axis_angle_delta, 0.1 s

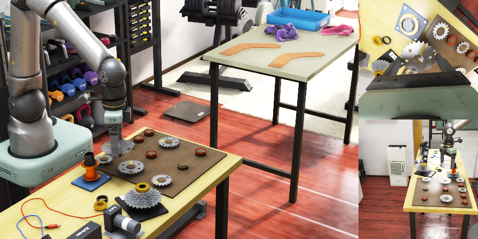R 426 -5 106, 0 0 -100, -59 81 0, 92. Camera 1442 -1097 900, -53 73 -43, 81 58 -1

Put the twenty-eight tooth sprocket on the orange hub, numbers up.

position: -3.0 -3.5 0.6; rotation: 0.00 0.00 -1.00 5.5; gripper: 8.2
